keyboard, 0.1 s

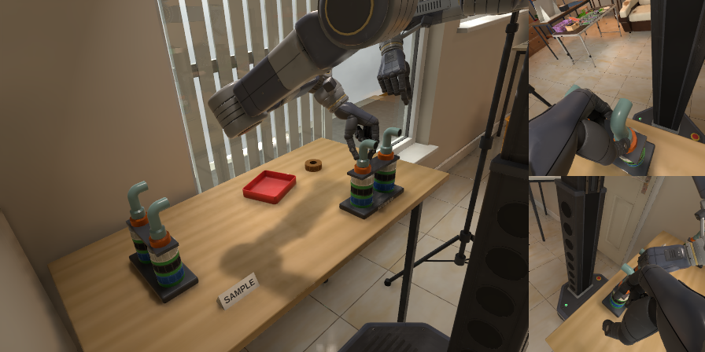R 379 286 952, 31 93 -18, -49 0 -87, 22, tips 15 21 125, 15 72 126, 7 43 74, -9 40 66, -21 39 59. L 218 374 787, -3 93 -36, -100 0 8, 8, tips 17 -29 124, 17 -60 126, 7 -45 63, -10 -43 56, -22 -42 51. Base. Camera 534, -4 46 89, 100 9 0

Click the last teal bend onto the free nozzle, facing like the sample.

L> x8 thumb 1 13 4 index -2 -12 5
